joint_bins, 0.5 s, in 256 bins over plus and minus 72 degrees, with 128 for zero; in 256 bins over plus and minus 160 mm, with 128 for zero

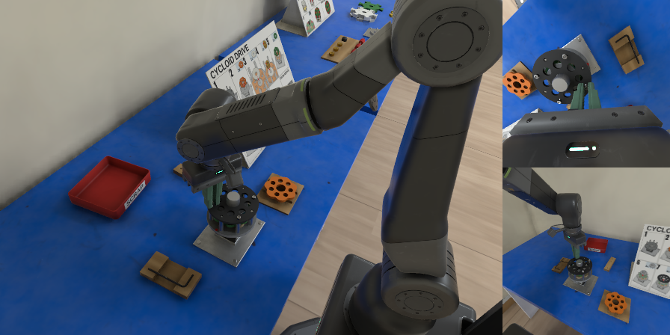R joints -9 25 98 0 56 -142, 476 2 141, 0 0 -100, 48 88 0, 7. Torso joints 414. Base. Camera 220 444 736, 27 -67 -69, -89 -45 9

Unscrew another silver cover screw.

128 128 128 128 127 126 40 128 128 128 128
